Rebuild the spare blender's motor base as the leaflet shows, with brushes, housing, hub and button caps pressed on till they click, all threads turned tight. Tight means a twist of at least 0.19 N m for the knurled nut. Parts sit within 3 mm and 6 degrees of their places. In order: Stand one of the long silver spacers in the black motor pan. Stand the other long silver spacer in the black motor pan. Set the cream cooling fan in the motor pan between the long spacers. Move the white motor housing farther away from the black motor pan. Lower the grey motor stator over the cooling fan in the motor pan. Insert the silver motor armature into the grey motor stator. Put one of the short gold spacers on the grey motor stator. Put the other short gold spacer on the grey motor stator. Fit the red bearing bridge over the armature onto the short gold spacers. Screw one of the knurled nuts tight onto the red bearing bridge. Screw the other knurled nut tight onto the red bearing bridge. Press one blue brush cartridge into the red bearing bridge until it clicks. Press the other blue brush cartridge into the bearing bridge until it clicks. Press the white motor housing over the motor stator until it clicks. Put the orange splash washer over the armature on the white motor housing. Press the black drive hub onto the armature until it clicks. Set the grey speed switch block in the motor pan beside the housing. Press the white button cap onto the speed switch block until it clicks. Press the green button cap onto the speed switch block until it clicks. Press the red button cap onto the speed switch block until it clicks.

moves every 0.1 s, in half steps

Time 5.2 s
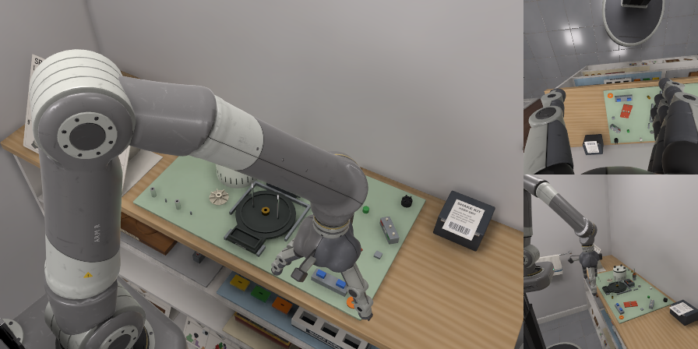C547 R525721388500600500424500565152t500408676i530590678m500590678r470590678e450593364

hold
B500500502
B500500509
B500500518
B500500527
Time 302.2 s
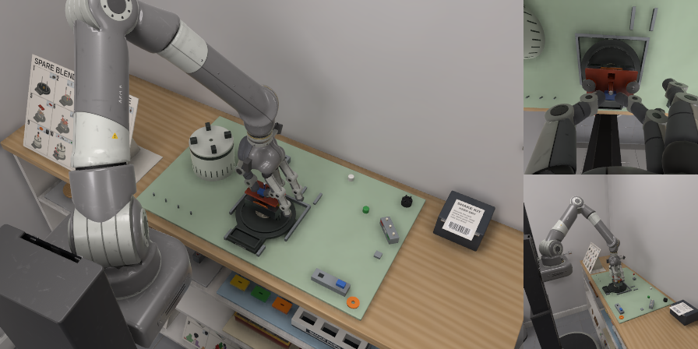C547 R495762484500600500585500447016t500478675i530595676m500517677r470595677e428622466

R500512500
R502512499
R501512497
R499516498
R500516500
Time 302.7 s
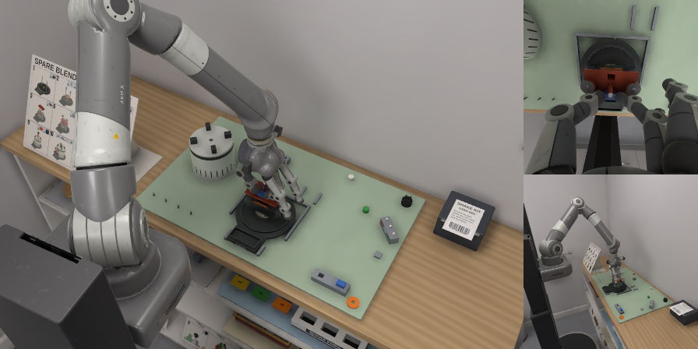C547 R495764484500600500585500447016t500479675i530595676m500517677r470595677e429623467

hold
R500500500
hold
hold
hold
hold
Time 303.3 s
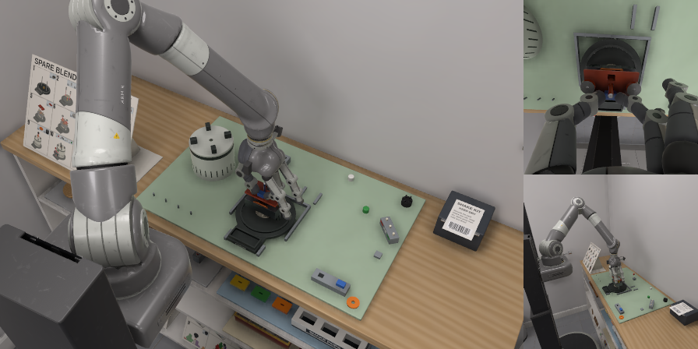C547 R495764484500600500585500447016t500479675i530595676m500518677r470595677e429623467

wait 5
Rt500511496m500483493
R500500500t500503499m500496499
R500498500t500499500m500501500
R500496500t500498500m500502500
R500492500t500498500
R500486500
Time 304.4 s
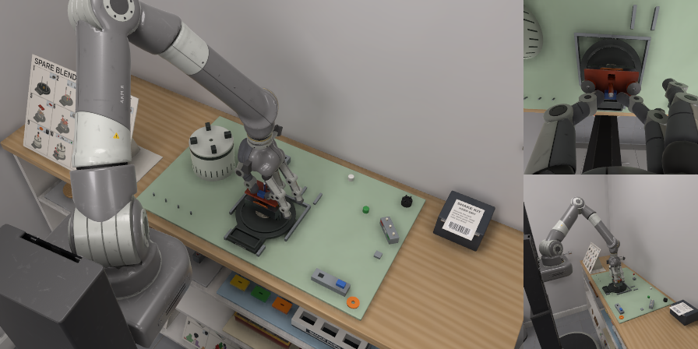C547 R495763484500600500585500447021t500476675i530595676m500520678r470595677e428623466

R502486499
R502488499i500512494m500502500r500512494
Ri500517491r500517491
Rt500499500i500521487m500502500r500517490
Ri500516488r500516489
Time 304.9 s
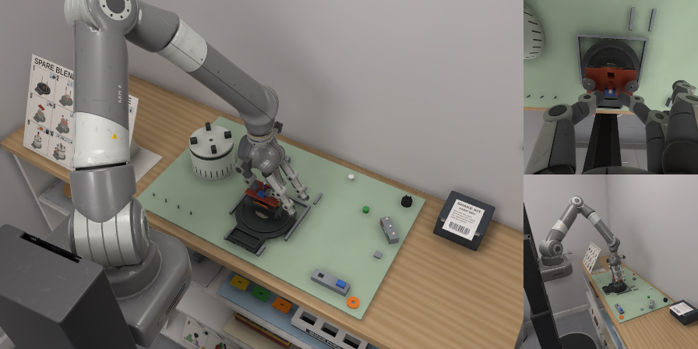C547 R495761484500600500585500447023t500476675i530609670m500522678r470607670e428622465

Ri500511491m500501500r500513490
R502498499t500498500i500508493m500503500r500510492
R506490493i500508493r500506495
R517486481i500505496
R537492456i500503497r500502498
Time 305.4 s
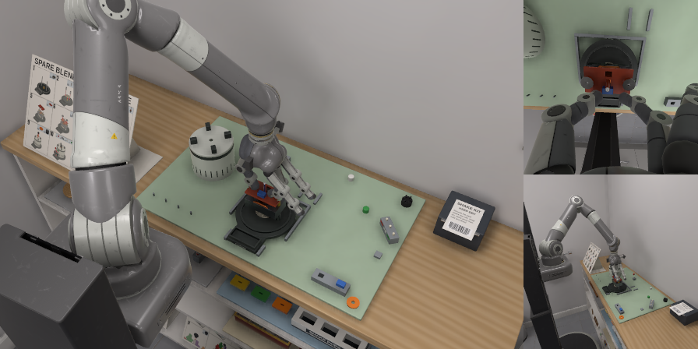C547 R497759482500600500585500447028t500474676i530624658m500525678r470624658e429620464

R561502433
R576514417
R581524408
R581530406
R583532408e595524493
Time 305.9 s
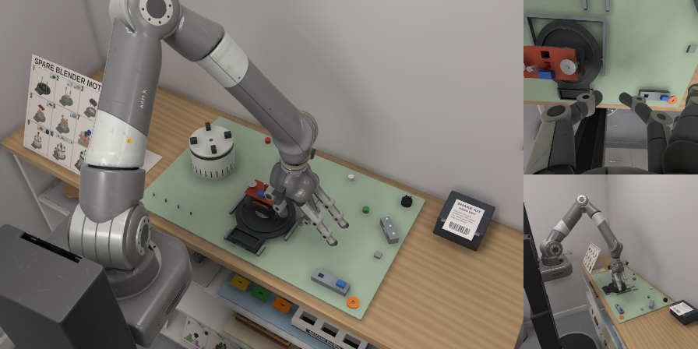C547 R514763463500600500585500447028t500473676i530625657m500525678r470625657e450621462

R583536408e597530492
R580540411e597532486
R573542415e593536481
R566542425
R553536440
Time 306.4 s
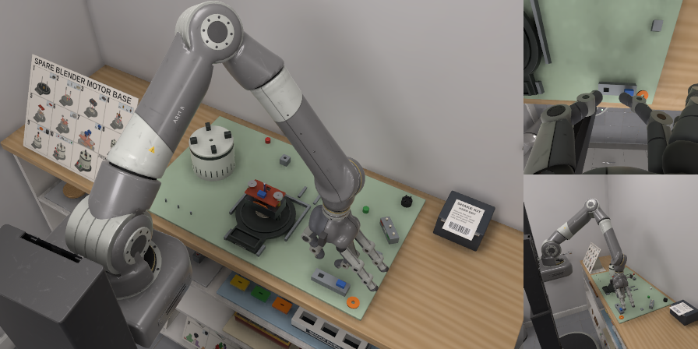C547 R537775437499600500585501447028t500473676i530625657m500525678r470625657e477631457

R540532458
R523524475
R512520487
R504510494
hold
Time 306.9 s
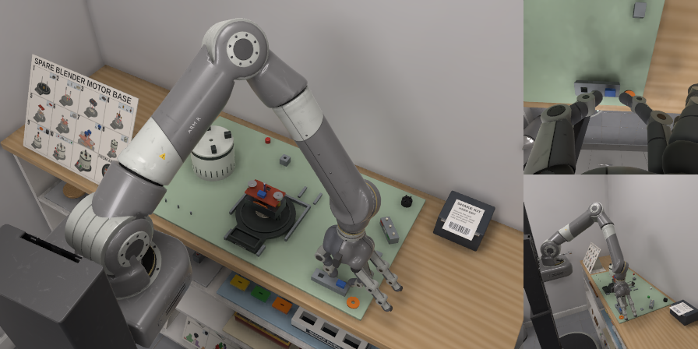C547 R544781430500600500585500447028t500473676i530625657m500525678r470625657e486636455

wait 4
R500500500
hold
hold
R500502500
R500506500
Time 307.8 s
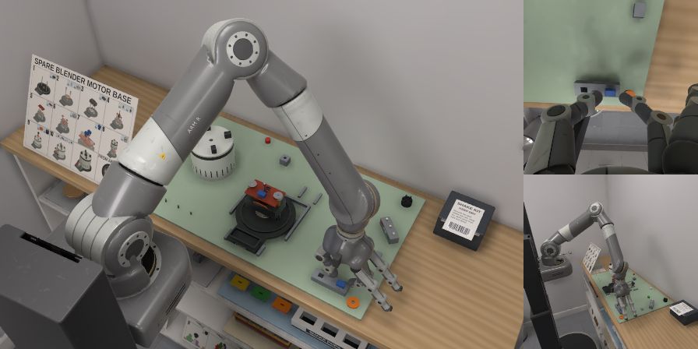C547 R544781430500600500585500447028t500473676i530625657m500525678r470625657e485636455

R500512500
R500518500
R500518500
R502514499
R500508500
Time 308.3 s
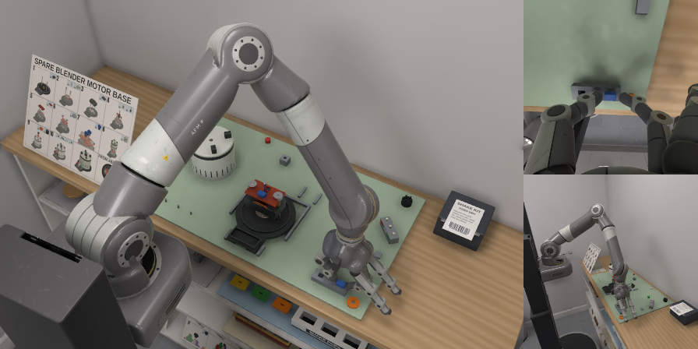C547 R544786430500600500585500447028t500473676i530625657m500525678r470625657e488639455

hold
hold
Rt500499501
hold
Rt500498501
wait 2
Rt500504500m500496500
hold
Rt500505500
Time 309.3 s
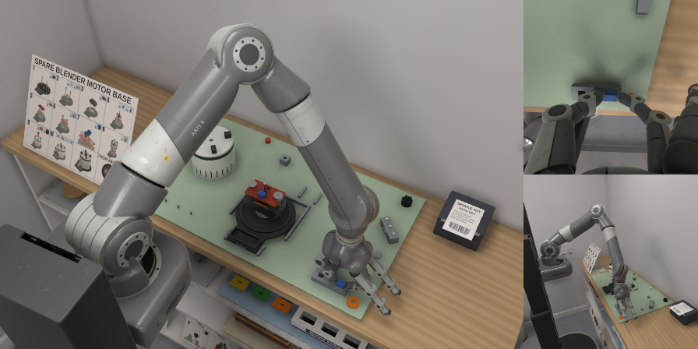C547 R543786430500600500585500447024t500475676i530625657m500522678r470625657e488639455

Rt500505500m500496500
Rt500505500m500496501
Rt500505500
Rt500504499m500496499r500499501
Rt500510496i500495505m500486494r500495505
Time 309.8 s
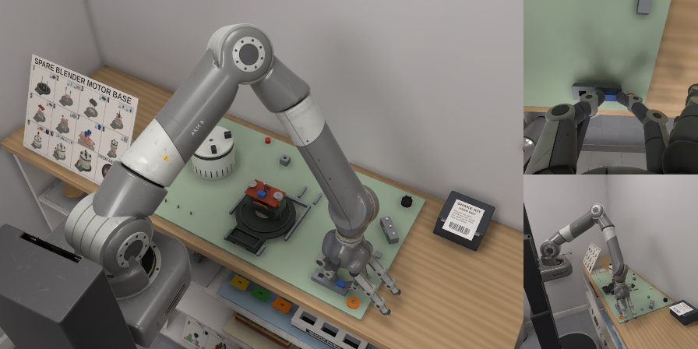C547 R543786430500600500585500447018t500478677i530625657m500519678r470624657e488639455

Rt500516493i500493506m500477489r500493506
Rt500517492i500493506m500475488r500493506
Rt500518493i500492506m500475489r500492506
Ri500492506r500492506
Ri500492506r500492506
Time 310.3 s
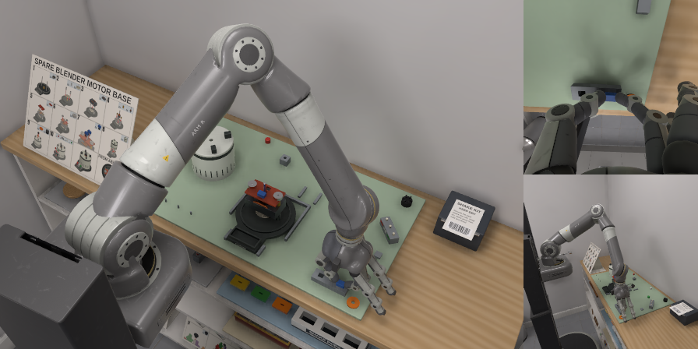C547 R543786430500600500585500447016t500479676i530613666m500518677r470613667e488639455

Ri500492505r500492505
Ri500492505r500492505
R502492499i500493504r500494504
R502476499i500493504r500493504
R498456507
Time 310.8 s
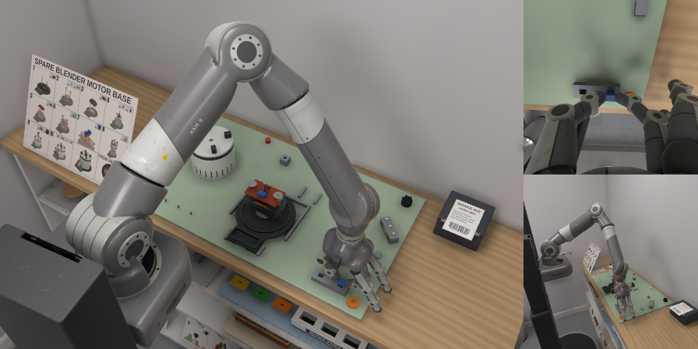C547 R544782430500600500585500447015t500479676i530602673m500518677r470602674e487637455

R496436523i500495502r500498501
R489426551i500496502r500498501
R480426584
R469434607i500496502e410476539
R457444616
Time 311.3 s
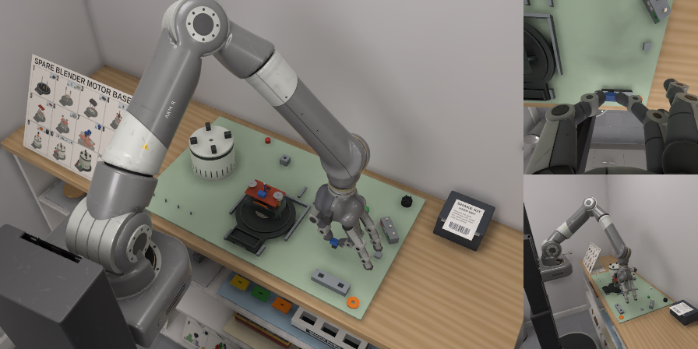C547 R538763450501600500585499447015t500479676i530596676m500518677r470599675e469628459

R445454618
R435462613
R422470607
R412476603
R406484592
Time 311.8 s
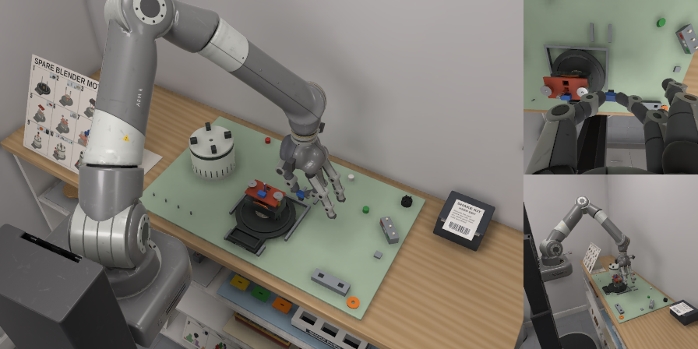C547 R518754479501600500585499447015t500479676i530595677m500518677r470599675e444623465

R404494576e418498509
R415508559
R434520541
R460524523
R482522509
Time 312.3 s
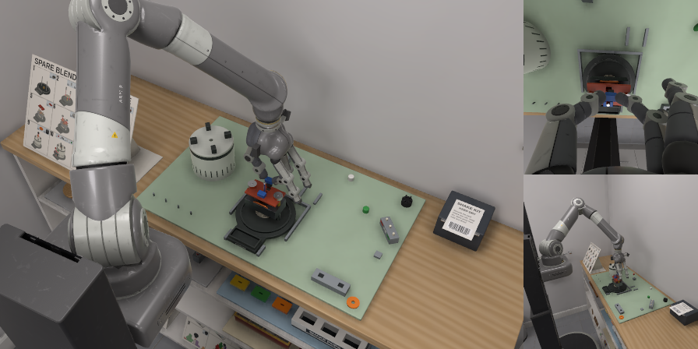C547 R500758491501600500585499447015t500479676i530595677m500518677r470599675e428624468

R494516502
hold
hold
R500500500500502500500
R500500500
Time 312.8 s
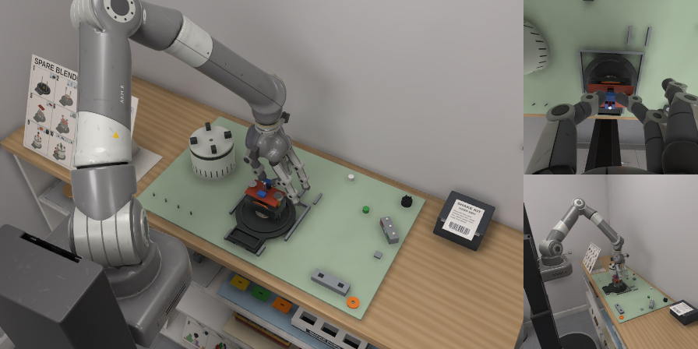C547 R499759492500600500584500446015t500479676i530595677m500518677r470599675e428625468

hold
hold
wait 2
R500500500501500502500
R500502500
R500504500503498501500
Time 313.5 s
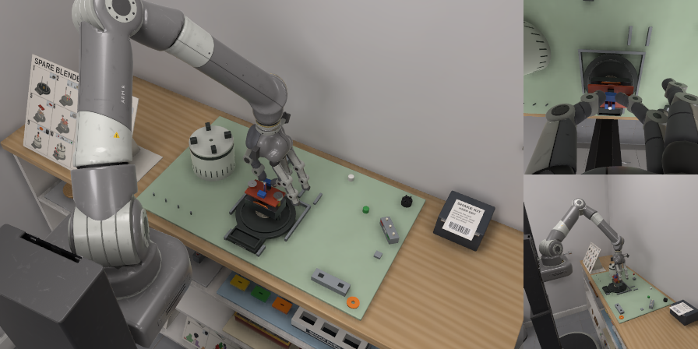C547 R500760492499600500584501446015t500479676i530595677m500518677r470599675e429625468

R500506500
R500506500500500500500
R500506500
R500508500
R500510500
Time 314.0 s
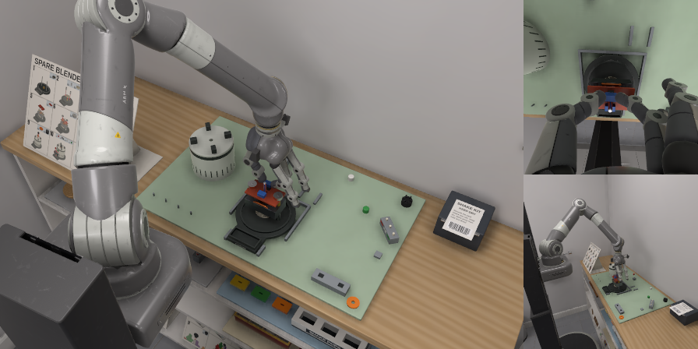C547 R499761492499600501585501447015t500479676i530595677m500518677r470599675e430626469

R500512500
R500512500
R502514499
R499514498
R499516498
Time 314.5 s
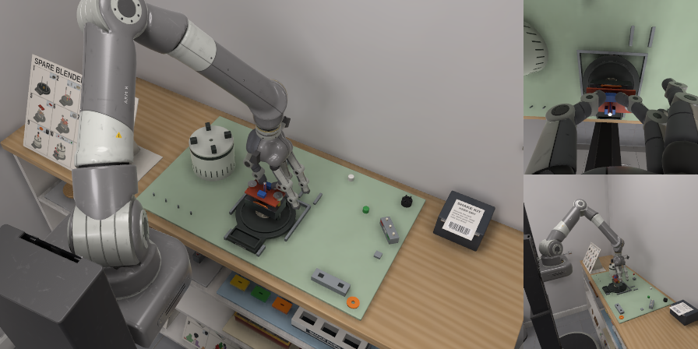C547 R500763492499600501585501447015t500479676i530595677m500518677r470599675e431627470

R499516498
hold
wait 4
R499514498
R499518498
R499520498
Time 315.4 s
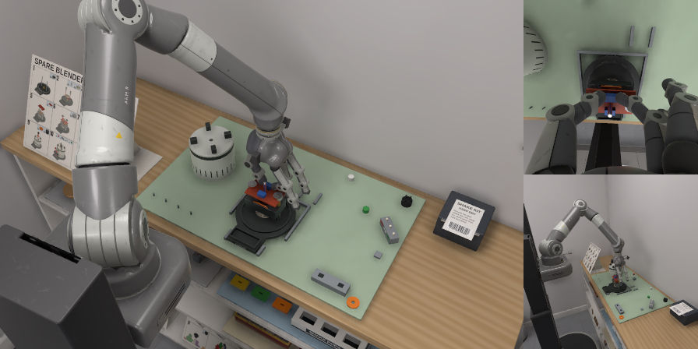C547 R500764492499600501585501447015t500480675i530595677m500518677r470599675e431627470

R499522498
R499520498
R499524498
hold
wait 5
R499518498t500509497m500487495
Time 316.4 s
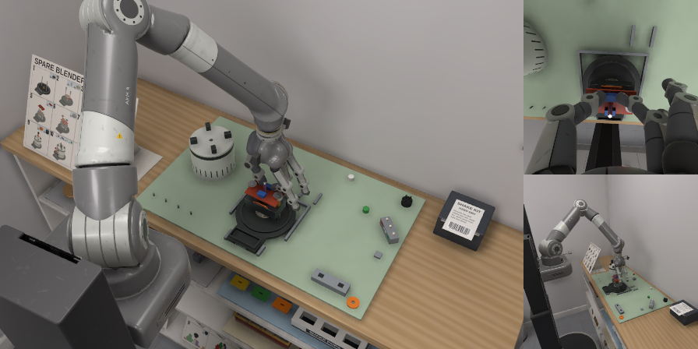C547 R499764492499600502585502447015t500480675i530595677m500519677r470599675e432628470

R499514498t500501500m500499500
R499508498t500498500m500501500
R499500498t500497500m500502500
R500490500
R500478500
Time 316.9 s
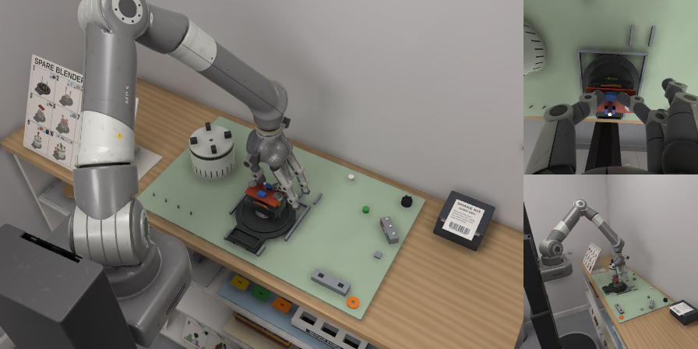C547 R500763492499600501585501447021t500477675i530595677m500521677r470599675e431627470

R500474500t500499500i500504498r500503498
R499478498i500516491m500501501r500514491
R500488500t500498501i500522486r500516490
Ri500521486m500501501r500516489
Ri500514490r500513490
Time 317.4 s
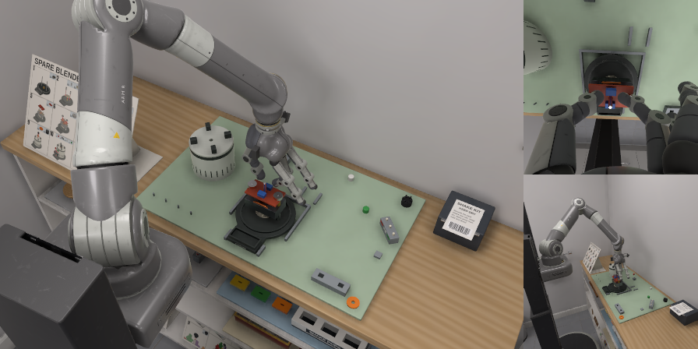C547 R499759492499600501585501447024t500476676i530617663m500523678r470616664e429624468

Ri500508494r500509492
Rt500499500i500505496m500501500r500506495
Rt500490504i500498502m500510503r500498502
Rt500471507i500487510m500530506r500486511
Rt500446504i500476516m500550504r500474517
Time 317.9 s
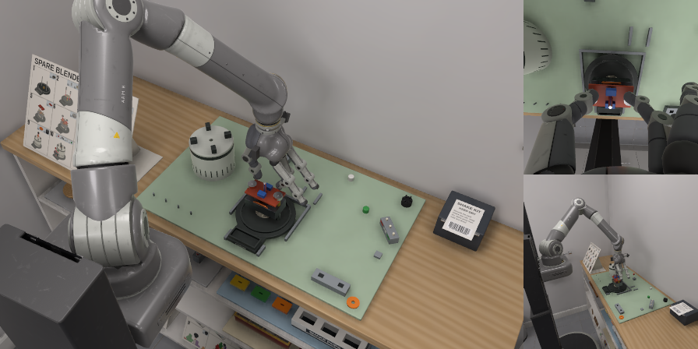C547 R499759492499600501585501447045t500466680i530619662m500534682r470619662e430624468

Rt500442497i500476515m500553498r500472516
Rt500460494i500480510m500535495
Rt500478493m500521494
Rt500489495
Rt500493497
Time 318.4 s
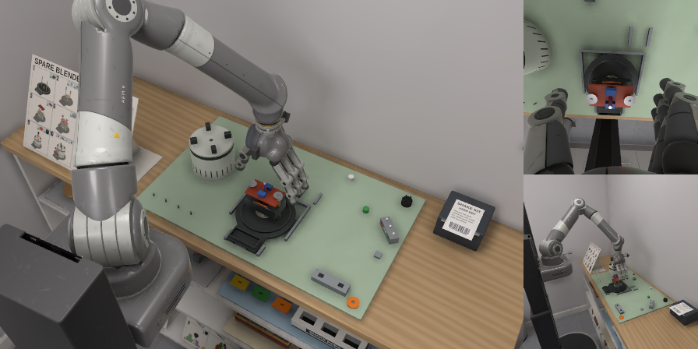C547 R499759492499600501585501447152t500411677i530591678m500589679r470592678e430624468

R500498500t500501498i500495500m500497499r500495500
R494488507t500504500i500494501r500494501
R483476519t500505500i500495500m500495500r500495500
R461470544t500502501i500499500m500499500r500499500
R440470569t500507502i500497501m500497501r500496501
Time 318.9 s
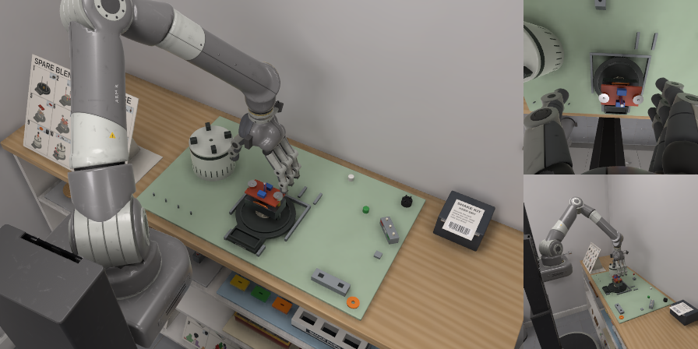C547 R493754499499600501585501447149t500413676i530585678m500585678r470585678e425623466

R424480588t500501500i500499500m500499500r500499500e434514505
R416488595t500507502i500496501m500495501r500496501
R413498598t500498498i500500499m500500499r500500499
R414506598500498500500t500503500i500499500m500499500r500499500
R419516592t500497498i500502499m500502499r500501499
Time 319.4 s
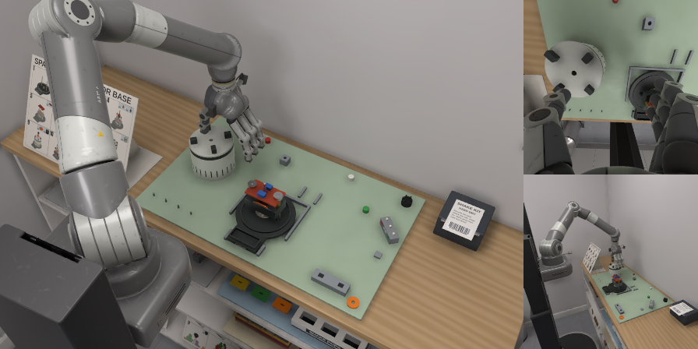C547 R470752525500600500585500447142t500417677i530583679m500582678r470582678e409629469

R423524586t500497499
R441532566
R461536544m500501500r500501500
R480532522502500499500
R493526509
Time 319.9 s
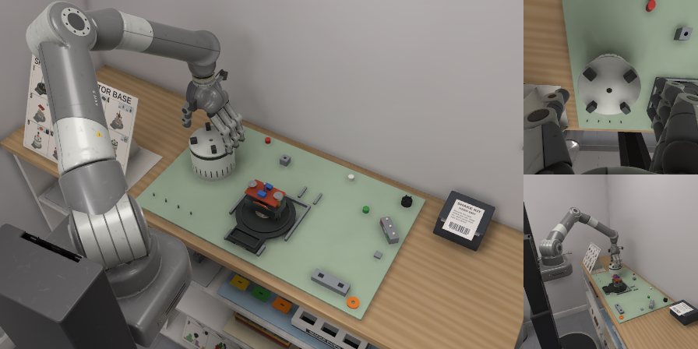C547 R458761538501600500585499447147t500414676i530584678m500584678r470584678e403640474

hold
R500504500
hold
hold
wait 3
R502502499
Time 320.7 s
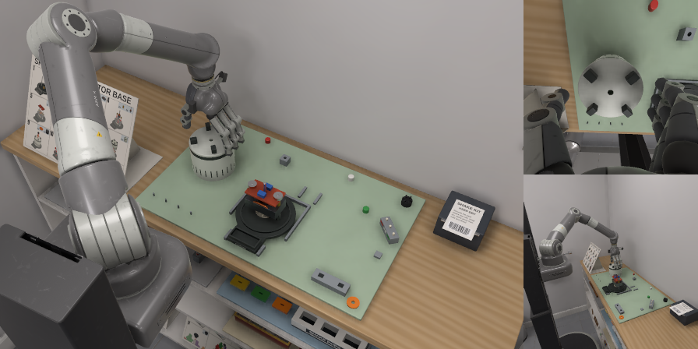C547 R458762538500600500585500447147t500414676i530584678m500584678r470584678e402641475

R502506499498500501500
R502514499
R501522502e496518508
R500530500
R500534500
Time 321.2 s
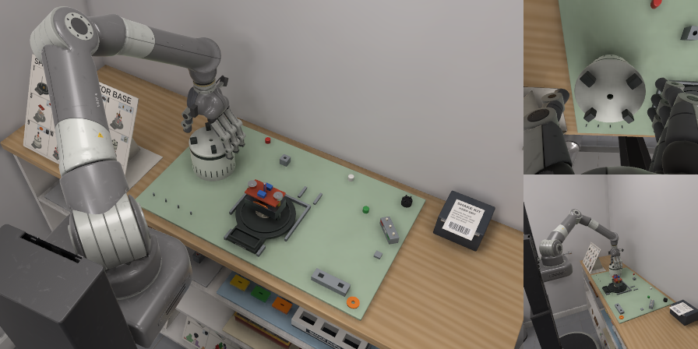C547 R458767538500600499585500447147t500414676i530584678m500584678r470584678e403644477

R500530500
R500522500
hold
hold
hold
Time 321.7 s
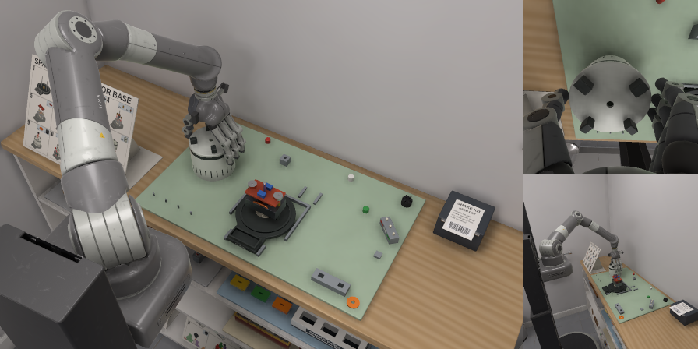C547 R458771538500600500585500447147t500414676i530584678m500584678r470584678e403647478

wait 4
Rt500506500i500495500m500495500r500495500
hold
Ri500495500m500495500r500495500
Rt500502500i500495500m500495500r500495500
Rt500502500i500495500m500495500r500495500
Rt500502500i500495500m500495500r500495500
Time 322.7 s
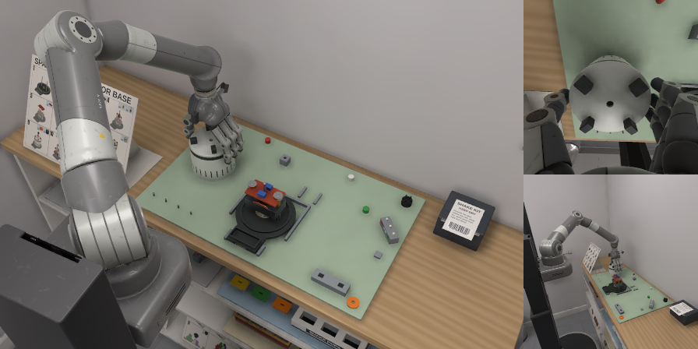C547 R458771538500600500585500447133t500420676i530576678m500576678r470576678e403647478

Rt500503500i500495500m500495500r500495500
Rt500503500i500495500m500495500r500495500
Rt500502500i500495500m500500501r500495500
Rt500499500i500495500r500495500
R500500500i500495500r500495500
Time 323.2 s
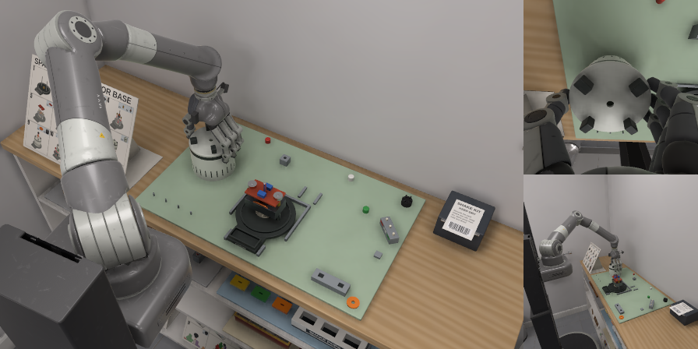C547 R458771538500600500585500447129t500422676i530568678m500574678r470568678e403647478

Ri500495500m500501500r500495500
Ri500495500r500499500
Rt500507501i500498500m500499500r500498500
Rt500517502i500495501m500494501r500494501
Rt500525502i500490501m500490501r500489501
Rt500526502i500487501m500489502r500486501
Rt500525501i500485500m500487501r500484500
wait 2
Rr500485501
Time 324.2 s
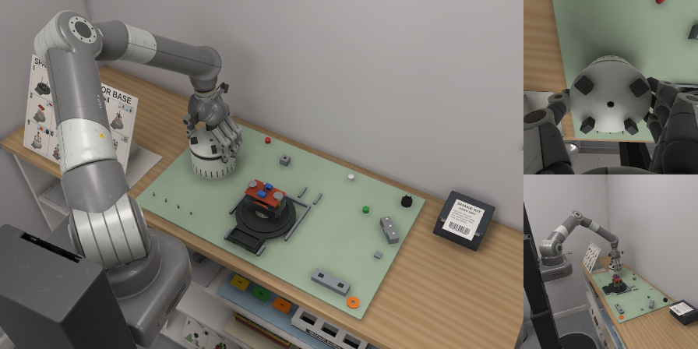C547 R458772538500600499585499447125t500425676i530565678m500573678r470565678e403647478

R500492500
R500476500
R503448497
R505418492
R511392483
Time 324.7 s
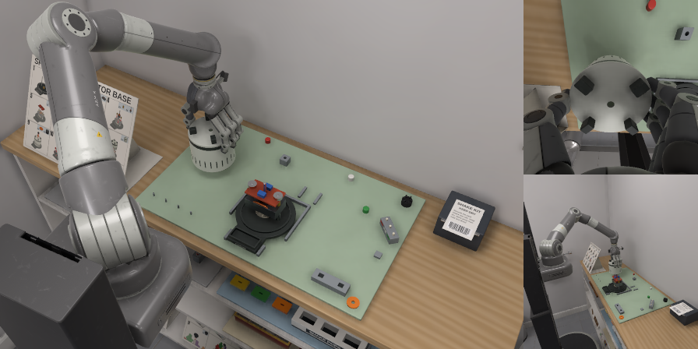C547 R459761538500600500585500447125t500425676i530565678m500573678r470566678e403640474

R520380473
R527380464e505432451
R536384453e511434449
R545392443e518434444
R552400434e524438444
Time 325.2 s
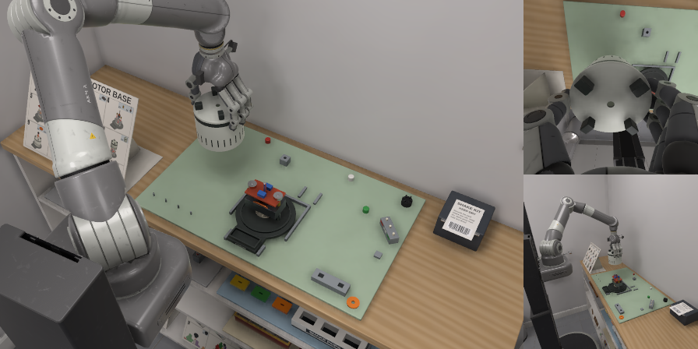C547 R469727525500600501585500447125t500425676i530565678m500573678r470566678e405621460

R558410425
R563422417
R569440411
R574462405
R571492408
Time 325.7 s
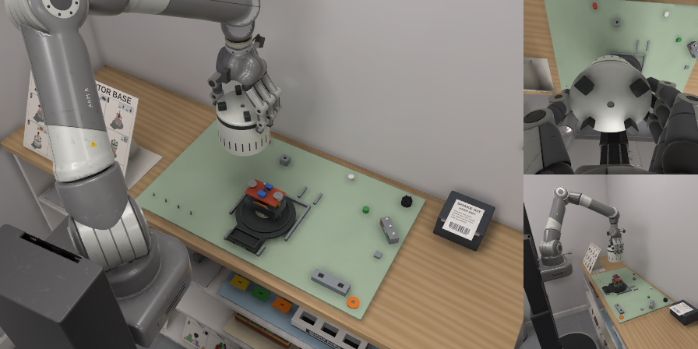C547 R485711504500600500585500447124t500425676i530565678m500573678r470566678e414606444

R560526420
R549558437
R535588457
R522598473e517532551
R512590485e512534551
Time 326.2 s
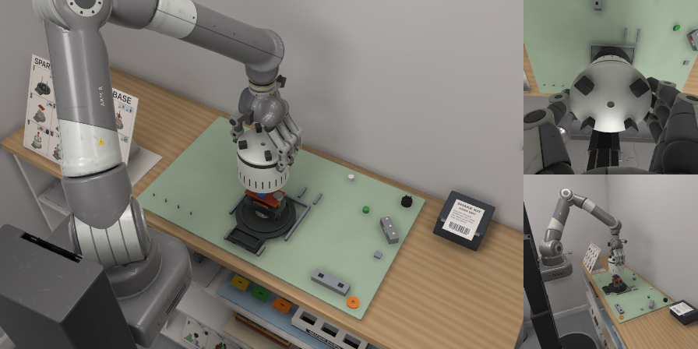C547 R497731488499600499585500447124t500425676i530565678m500573678r470566678e422609449

R504580494
R499572498
R500568500
R501568502
R498566501
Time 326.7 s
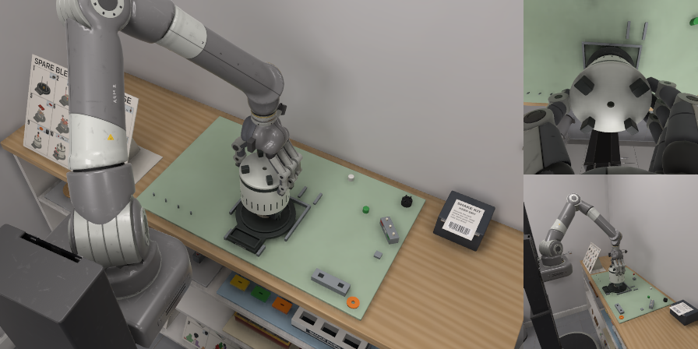C547 R497751488500600499585500447124t500425676i530565678m500573678r470566678e427617461

R498558501
R500544500
R500530500
R500516500
hold
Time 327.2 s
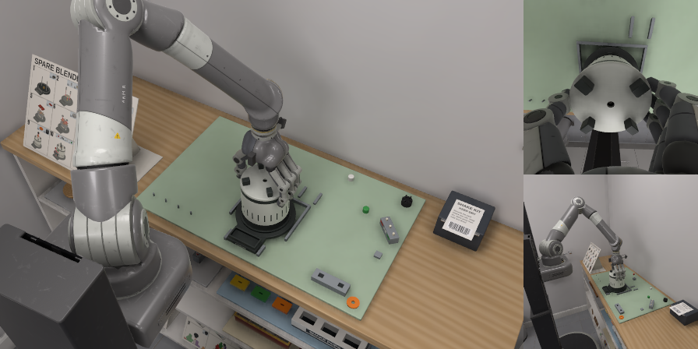C547 R497761488500600499585500447124t500425676i530565678m500573678r470566678e430623466

hold
hold
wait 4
R499500498
hold
R499500498
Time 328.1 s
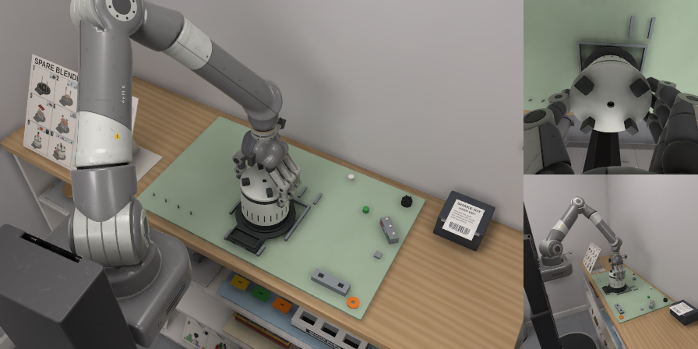C547 R497761488500600500585500447124t500425676i530565678m500573678r470566678e430623466

R499502498
R500506500
R500506500
R502506499
R502508499
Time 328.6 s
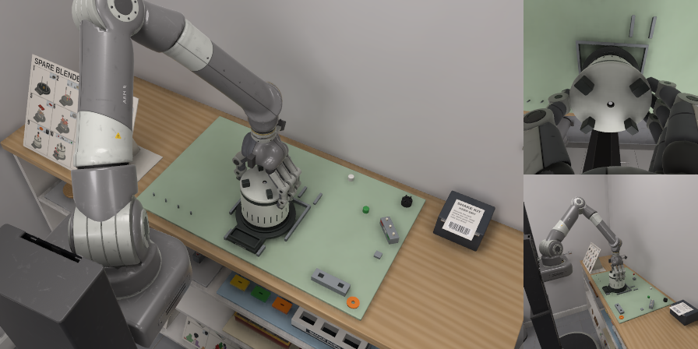C547 R497762488500600500585500447124t500425676i530565678m500573678r470566678e430623467

R500508500
R500508500
R499508498
R499508498
R500508500
